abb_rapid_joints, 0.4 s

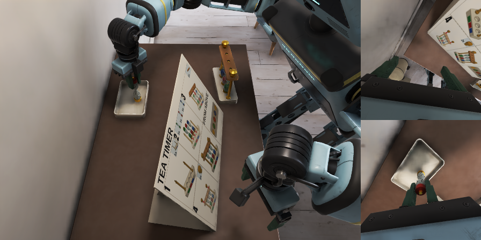R joints 136 25 -101 63 -78 89 95, 658 -212 102, 0 0 -100, -85 -52 1, 23. L joints 156 59 -103 102 109 -101 43, 494 337 207, 0 0 -100, 0 -100 0, 110. Torso joints 279. Base. Camera 726 493 809, -19 -56 -80, -94 33 -1
T_ROB_R: MoveAbsJ [136.2,25.4,-101.2,62.7,-78.2,89.4,94.7], vmax, fine, tool0;
T_ROB_R: g_MoveTo 23.1;
T_ROB_L: MoveAbsJ [156.1,59.1,-102.5,102.4,108.5,-100.6,43.4], vmax, fine, tool0;
T_ROB_L: g_MoveTo 110.0;
Set_torso [278.6];
Set_base [0.0,0.0,0.0];

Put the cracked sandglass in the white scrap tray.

T_ROB_R: MoveAbsJ [135.4,25.5,-101.3,62.8,-78.6,88.7,94.8], vmax, fine, tool0;
T_ROB_R: g_MoveTo 18.8;
T_ROB_L: MoveAbsJ [156.1,59.0,-102.6,102.3,108.5,-100.6,43.3], vmax, fine, tool0;
